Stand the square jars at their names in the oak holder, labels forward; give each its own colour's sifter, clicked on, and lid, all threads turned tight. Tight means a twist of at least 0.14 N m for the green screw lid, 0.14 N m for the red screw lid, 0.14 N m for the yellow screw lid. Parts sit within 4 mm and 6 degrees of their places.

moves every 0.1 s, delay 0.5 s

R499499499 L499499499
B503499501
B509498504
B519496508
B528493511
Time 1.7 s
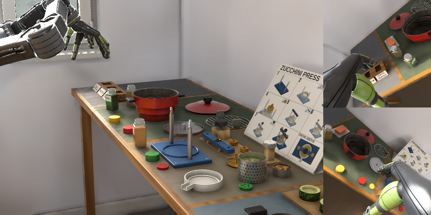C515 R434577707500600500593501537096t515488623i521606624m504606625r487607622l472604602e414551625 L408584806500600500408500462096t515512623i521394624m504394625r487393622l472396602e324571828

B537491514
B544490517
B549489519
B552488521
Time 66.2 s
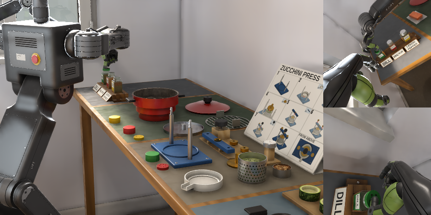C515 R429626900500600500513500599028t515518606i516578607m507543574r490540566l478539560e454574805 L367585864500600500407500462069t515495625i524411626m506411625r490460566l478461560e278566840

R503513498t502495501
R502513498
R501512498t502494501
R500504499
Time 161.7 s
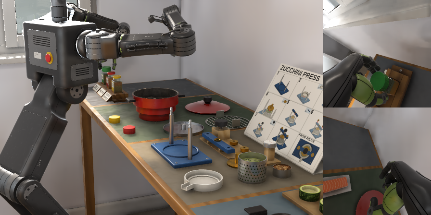C515 R517595807499600500538500592030t516516607i516578607m506543575r490540566l479539559e519565711 L428624894501600500597499474057t515489625i524418625m506417625r490460561l478460555e382551873

L499499500500502500500t500496500i500502500m500502500
L499499500500503500500t500492498i499501499m500502498r500499498l500499498
L499500499500508500500t501485497i499504499m500504498r500500497l501500497
L499499499500517500500t501485497i499507499m500507498
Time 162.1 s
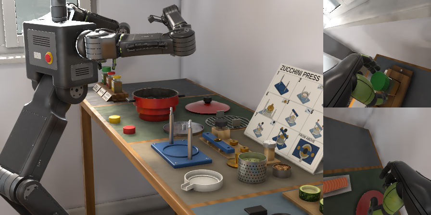C515 R517595807500600500538500592030t516516607i516578607m506543575r490540566l479539559e519565711 L427624894500600500597500475055t515488625i524419625m506418625r490460566l479461559e382551873

L499499500500532500500t501484497i499510499m500510498r500500497l501499497e486490501
L499499500501545500500r500500497l501500497
L499499500501551500500m500510498
L498500500500553500500i499509498r500500497l500500498
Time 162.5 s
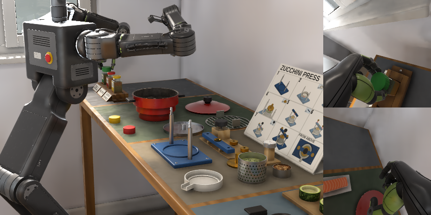C515 R517595807500600500538500592030t516516607i516578607m506543575r490540566l479539559e519565711 L427624895500600500596500472042t515481625i524425625m506424626r490460565l479461559e382551873

L498500500500553500500e453510505
L499500500501553500500t500483496r500499497l500500498e448519504
L499500501501553500500
L498500501501552500500l500499498
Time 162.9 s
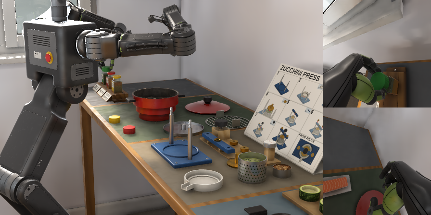C515 R517595807499600500538500592030t516516607i516578607m506543575r490540566l479539559e519564711 L428624895500600500575500434039t516480624i524426625m506425625r490460562l479460555e375548874

L498501501501550500500
L499501501500549500500i499507499r499499499e465510492
L499501501500544500500
L499501501500538500500
